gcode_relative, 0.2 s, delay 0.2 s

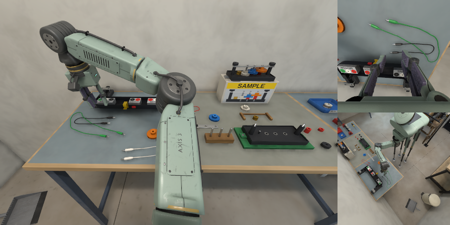R 718 289 128, 15 -6 -99, -1 100 -6, 40. Base. Head 0 38. Camera 242 0 441, 79 0 -61, 0 -100 0

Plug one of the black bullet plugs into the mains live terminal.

G91 G1 X0.0 Y4.9 Z-8.8 A0.7 B1.3 C-21.0 S40.1
